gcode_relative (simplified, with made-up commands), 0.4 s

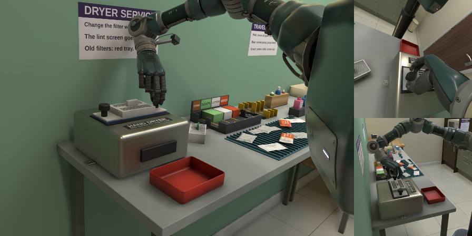R 442 -464 154, -4 0 -100, -51 86 2, 37, tips 15 21 124, 24 73 125, 6 73 125, -10 40 66, -21 39 59. Base. Camera 221 382 372, 17 -94 -30, -98 -20 8

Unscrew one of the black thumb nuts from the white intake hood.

G91 G1 X0.1 Y-0.5 Z0.0 A-1.1 B-1.0 C-48.2 S37.7
